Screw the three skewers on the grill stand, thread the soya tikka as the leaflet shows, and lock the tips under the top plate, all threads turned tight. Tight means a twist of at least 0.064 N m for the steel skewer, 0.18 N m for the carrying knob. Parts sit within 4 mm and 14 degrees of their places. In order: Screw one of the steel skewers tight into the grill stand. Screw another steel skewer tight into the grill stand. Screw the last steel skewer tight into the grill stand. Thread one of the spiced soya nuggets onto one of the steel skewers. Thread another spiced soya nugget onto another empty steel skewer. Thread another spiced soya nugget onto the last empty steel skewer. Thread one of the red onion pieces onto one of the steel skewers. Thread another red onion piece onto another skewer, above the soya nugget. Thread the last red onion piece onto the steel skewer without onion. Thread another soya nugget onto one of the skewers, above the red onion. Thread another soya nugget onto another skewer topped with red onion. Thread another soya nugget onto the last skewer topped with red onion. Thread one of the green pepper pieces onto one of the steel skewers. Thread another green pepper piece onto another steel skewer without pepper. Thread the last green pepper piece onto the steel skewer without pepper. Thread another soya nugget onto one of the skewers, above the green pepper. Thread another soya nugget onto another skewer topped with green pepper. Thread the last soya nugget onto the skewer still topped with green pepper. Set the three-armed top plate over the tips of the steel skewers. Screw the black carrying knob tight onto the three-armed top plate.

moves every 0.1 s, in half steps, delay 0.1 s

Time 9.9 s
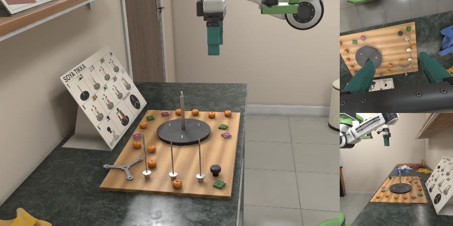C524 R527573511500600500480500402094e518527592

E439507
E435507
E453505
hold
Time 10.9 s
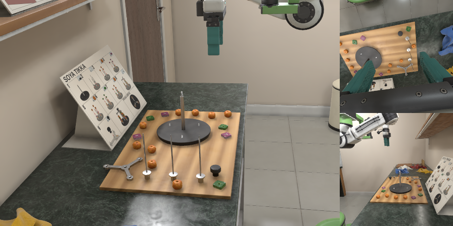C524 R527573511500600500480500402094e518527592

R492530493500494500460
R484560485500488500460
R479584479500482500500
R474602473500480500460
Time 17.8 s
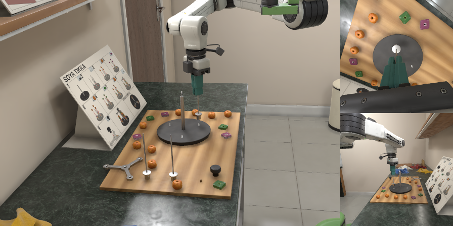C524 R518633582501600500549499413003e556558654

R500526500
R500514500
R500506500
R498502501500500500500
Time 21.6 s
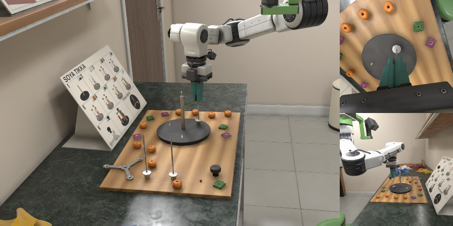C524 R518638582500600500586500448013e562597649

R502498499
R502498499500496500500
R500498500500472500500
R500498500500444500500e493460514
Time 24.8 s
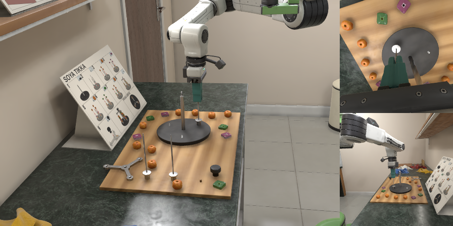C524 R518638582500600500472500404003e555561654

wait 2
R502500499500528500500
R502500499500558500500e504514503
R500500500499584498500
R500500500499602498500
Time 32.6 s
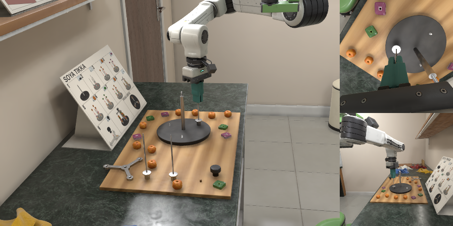C524 R518638582500600500413500450003e556563654

R500496500500612500500
R499496498500614500500
R499496498500614500500
R499496498500612500500e505524502
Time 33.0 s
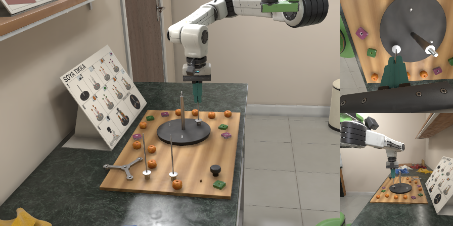C524 R518638582500600500405500530003e557568654

R500496500500612500500
R497496499500612500500
R497496499500614500500
R497496499500614500500
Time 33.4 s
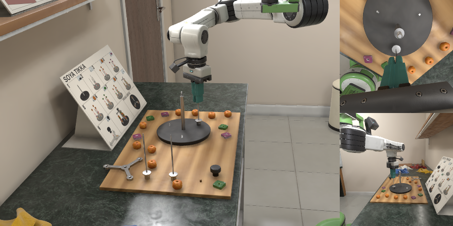C524 R518639582500600500457500590003e558573654

R498496501500612500500e509530500
R498496501501612502500
R498496501501614502500
R498496501500614500500
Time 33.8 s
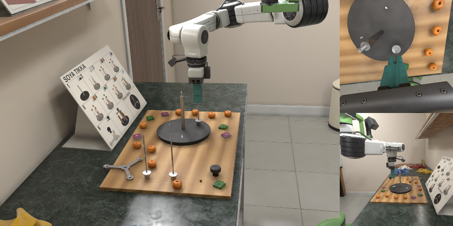C524 R518639582500600500536500593003e559579654

R498496501500612500500
R498496501500612500500
R498496501500614500500e505534491
R498496501500614500500
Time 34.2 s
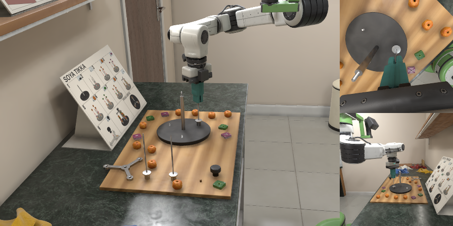C524 R518639582500600500593500537004e560585653

R500498500500612500500
R500498500500608500500
R500498500500590500500
R500498500500566500510e508538489
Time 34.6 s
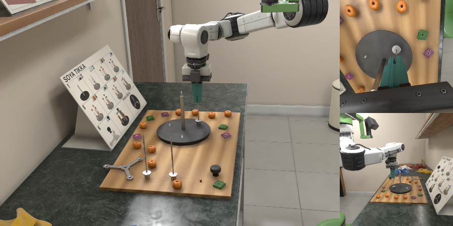C524 R518639582500600500593500463004e562591651

R500496500500536500509
hold
R500496500498502501500
hold
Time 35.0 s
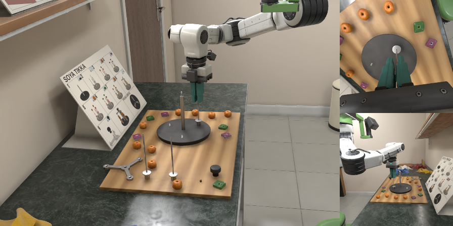C524 R518638582500600500586500448013e562595650

hold
R500500500500494500500
R500500500500472500500
R500500500500446500500
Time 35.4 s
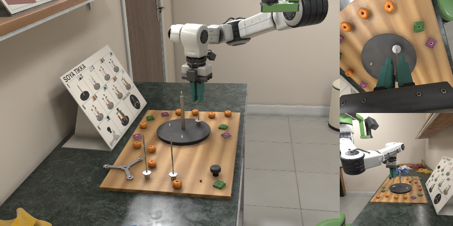C524 R518638582500600500590500455013e562594650

R502500499500418500500
R500500500500398500500
R500498500500388500500
R500498500500386500500e492470506
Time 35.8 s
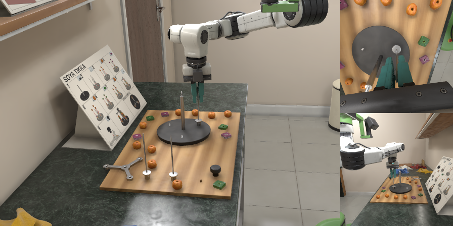C524 R518638582500600500599500512013e561589652

R500500500500388500500
R500500500500388500500
R500498500500388500500
R500498500500386500500
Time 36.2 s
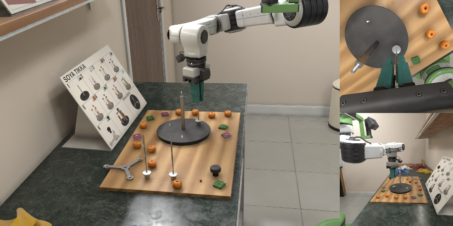C524 R518638582500600500550500587013e559580653

R500498500498386501500
R502500499498388501500
R500500500500388500500e497478504
R500500500500388500500
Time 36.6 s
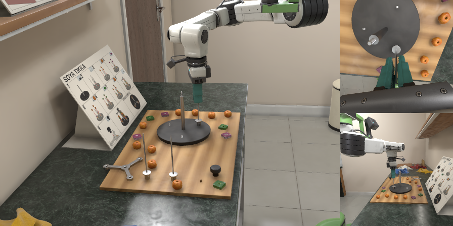C524 R518638582500600500470500596013e558574654

R500498500500388500500
R502498499500386500500
R500498500500386500500e496480500
R500500500500388500500
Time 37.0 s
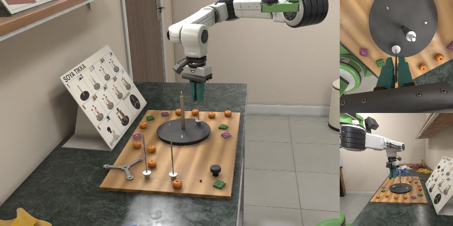C524 R518638582500600500415500552013e557570654

R500500500500388500500
R502500499500388500500
R500500500500386500500
R500498500500386500500e497488499
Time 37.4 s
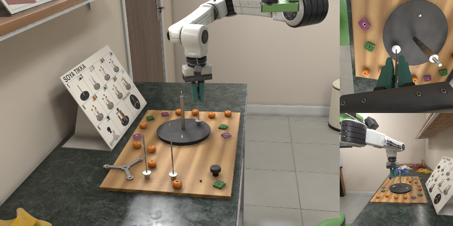C524 R518638582500600500407500463013e556564654

R500498500500388500500
R500498500499392498488
R500500500500410500500
R500500500500434500500
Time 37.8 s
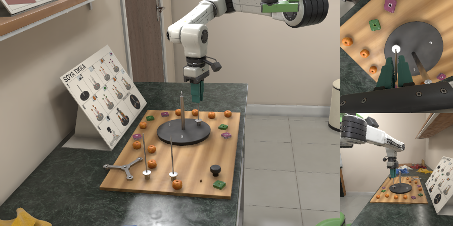C524 R518638582500600500457500410013e555562653

R500500500500464500500
R500498500
hold
hold
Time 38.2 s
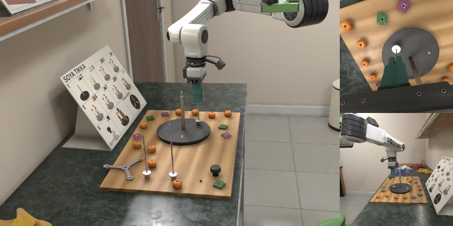C524 R518638582500600500472500404003e555561653

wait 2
R500498500500528500500
R500498500500558500500
R500498500500584500500
R500498500500602500500e506520504
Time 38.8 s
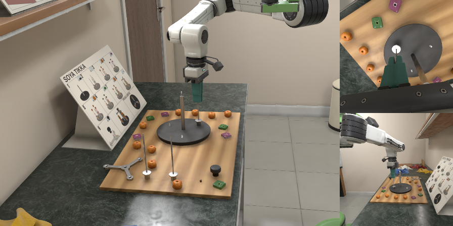C524 R518638582500600500447500415003e555561654

R500498500500610500500
R500498500500612500500
R499498498500612500500
R499498498500614500500
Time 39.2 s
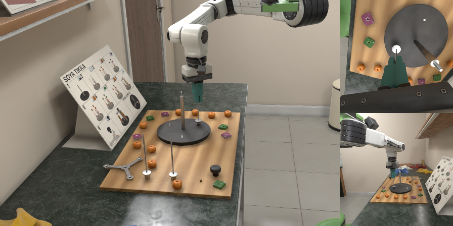C524 R518638582500600500401500489003e556566654

R499500498500614500500e505526502
R499500498500612500500
R499500498500612500500
R499500498500612500500
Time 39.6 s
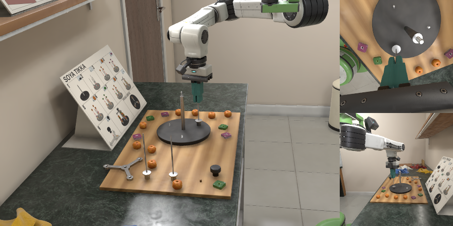C524 R518638582500600500424500565003e557571654

R497500499500614500500e507528501
R497500499500614500500
R497500499500614500500
R497500499500612500500
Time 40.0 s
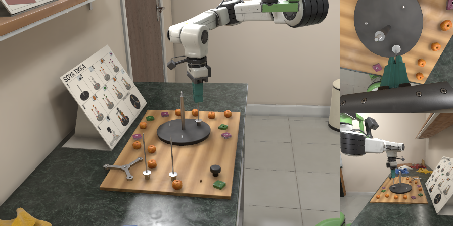C524 R518638582500600500496500600003e559576654

R497500499500612500500e508534498
R498500501500612500500
R498500501500614500500
R498500501500614500500
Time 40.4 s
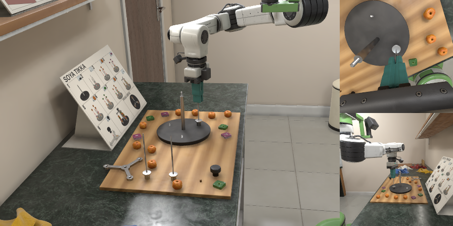C524 R518638582500600500571500571003e560583653

R498500501500612500500
R498500501500612500500e506538490
R498500501500614500500
R498500501500610500500
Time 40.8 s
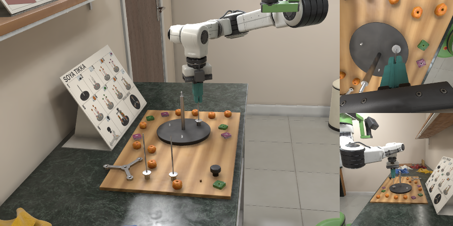C524 R518639582500600500600500496003e561590651

R500500500500590500500
R500500500500566500510
R500500500500536500500
hold
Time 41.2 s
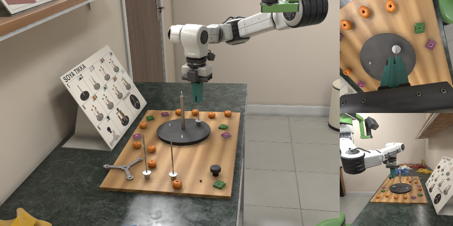C524 R518639582500600500586500449003e562594650

hold
hold
hold
hold
hold
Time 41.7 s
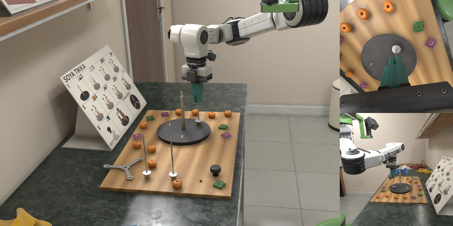C524 R518639582500600500586500449008e562594650

hold
hold
R500498500500496500500
R500498500500474500500
R500500500500446500500
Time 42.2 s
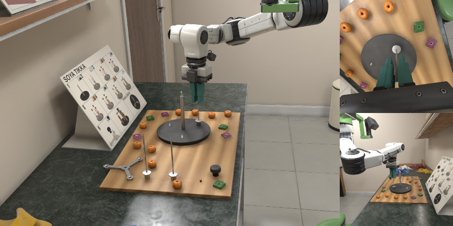C524 R518638582500600500587500451013e562594650

R500500500500416500500
R500498500500398500500e495472509
R500498500500390500500
R500500500500388500500
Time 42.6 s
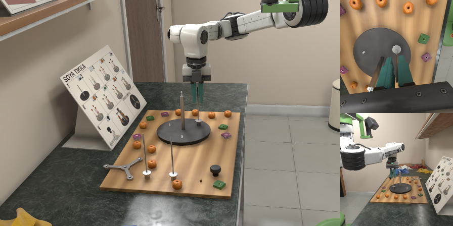C524 R518639582500600500599500512013e561588652

R500500500500386500500
R500500500500386500500
R500498500498388501500
R500498500500388500500e495474504
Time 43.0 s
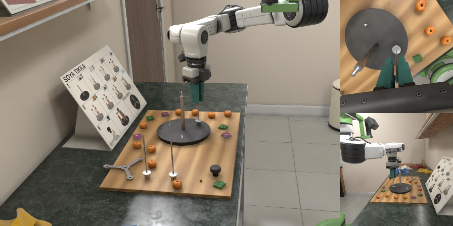C524 R518639582500600501558500581013e559580654

R502498499500388500500
R502500499499386498500
R501500502500386500500
R500500500500388500500
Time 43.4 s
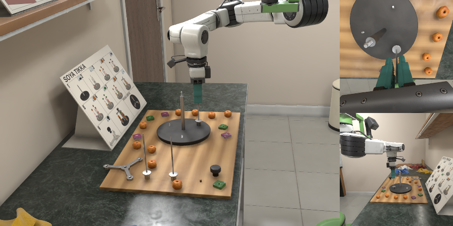C524 R518639582500600500480500598013e558574654

R500498500500388500500e496480502
R500498500500388500500
R500500500500388500500
R499500498500386500500
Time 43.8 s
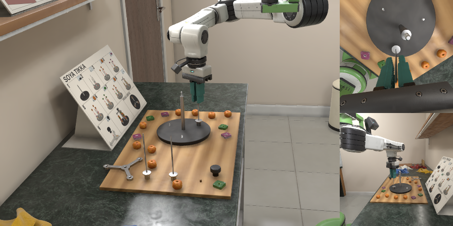C524 R518638582500600500415500553013e557569654

R500500500499386498500
R502498499499388498500
R500498500500388500500e498486501
R500500500500386500500
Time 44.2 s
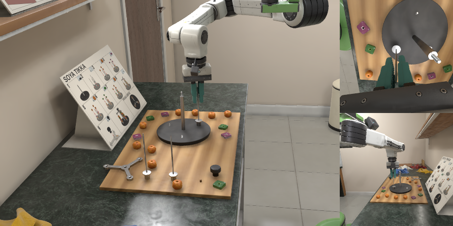C524 R518638582500600500404500473013e556565654

R500500500500386500500
R500498500500392500487
R502498499500410500500
R500500500500434500500
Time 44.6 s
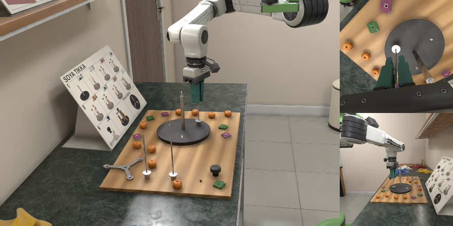C524 R518638582500600500451500413013e555561653

R500500500500464500500
hold
hold
hold
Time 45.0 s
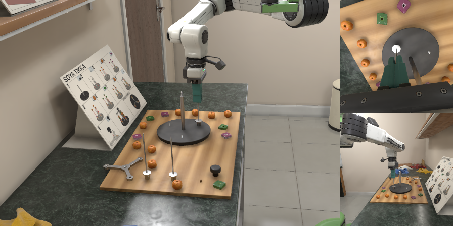C524 R518639582500600500472500404003e555560653

hold
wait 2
R500500500500528500500
R500500500500558500500e504514503
R500500500500584500500
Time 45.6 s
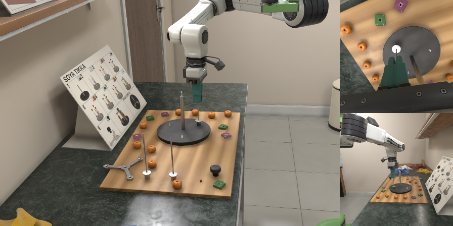C524 R518639582500600500454500411003e555561653

R500500500500602500500
R500500500500612500500
R500500500500612500500e505522502
R499500498500612500500
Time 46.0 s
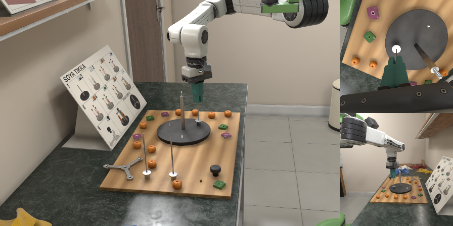C524 R518639582500600500405500469003e556565654

R499500498500614500500
R499500498498614501500
R499500498498612501500e506526499
R499500498500612500500
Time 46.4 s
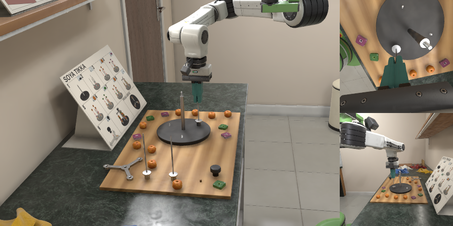C524 R518639582500600500413500548003e557569654

R499500498500612500500
R497500499498614501500
R497500499500614500500e506530499
R497500499500612500500
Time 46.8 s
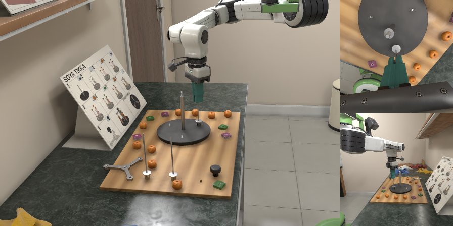C524 R518639582500600500466500594003e558573654

R497500499501612502500
R497500499501614502500
R498500501500614500500e510536498
R498500501500612500500
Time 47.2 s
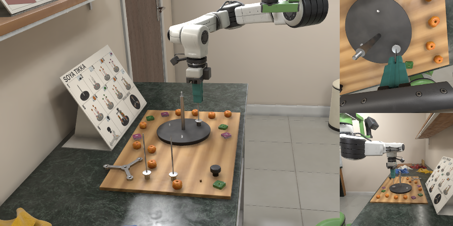C524 R518639582500600500546500589003e559579654

R498500501500612500500
R498500501500614500500
R498500501500614500500
R498500501500612500500e508540489
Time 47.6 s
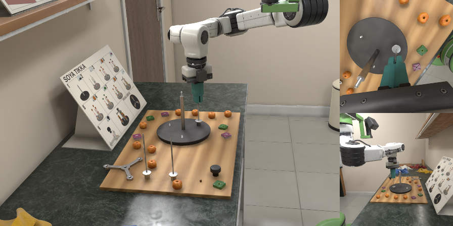C524 R518639582500600500599500517003e561587652

R498500501500608500500
R498500501500590500500
R500500500500566500510
R500500500500536500509
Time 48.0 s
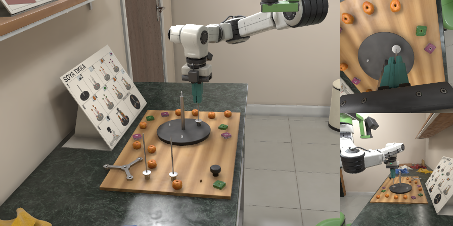C524 R518639582500600500589500454003e562594650

R500500500500514500500
hold
R500500500500498500525
R500500500500488500500
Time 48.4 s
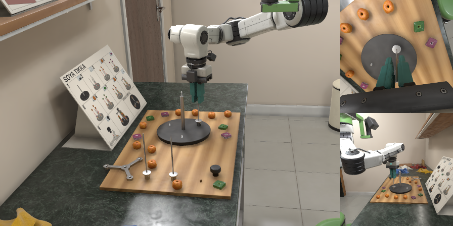C524 R518639582500600500586500448012e562595650

R500500500500474500500
R502498499500452500500
R500498500500430500500
R500500500500408500500
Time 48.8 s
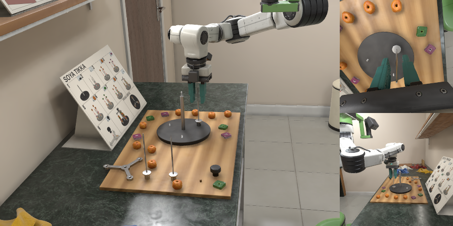C524 R518639582500600500598500479036e562591651

R500500500500392500500e495472509
R500498500500386500500
R502498499500384500500
R500500500502386504500
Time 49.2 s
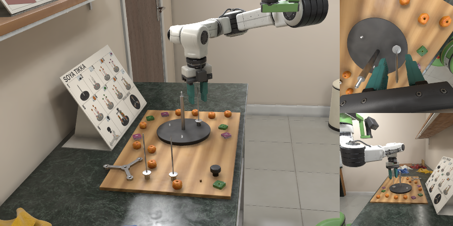C524 R518639582500600500583500556038e560584653

R500502500506390508500
R501502502511400519500
R503504501513412532500
R503504501509424542500
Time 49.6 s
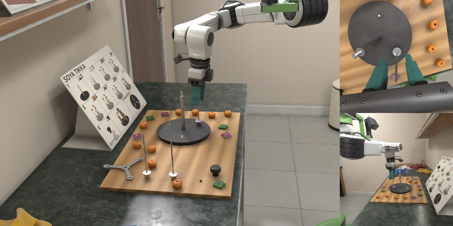C524 R518640582485599503523500597038e561577655

R503508501504434542500
R502522499502450532500
R502540499499468521500
R500564500498486510500
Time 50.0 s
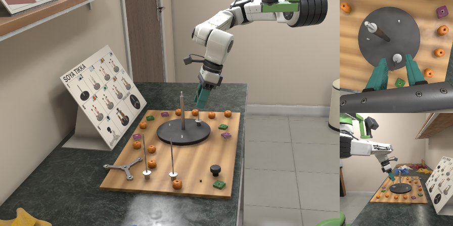C524 R518645582462592495485500599038e573577660

R500578500
R500568500500500500500
R502546499500500500462
R503524501
